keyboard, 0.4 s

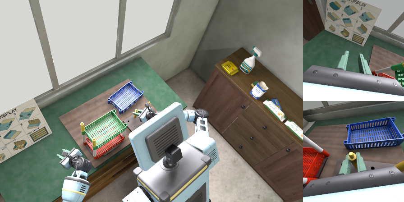R 158 1642 911, -69 57 44, 53 0 84, 18. L -272 1491 519, -67 57 47, 58 1 81, 30. Base. Camera 2545, 14 84 52, 99 -16 0

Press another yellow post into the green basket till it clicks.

R> a4 r47 s2 x18
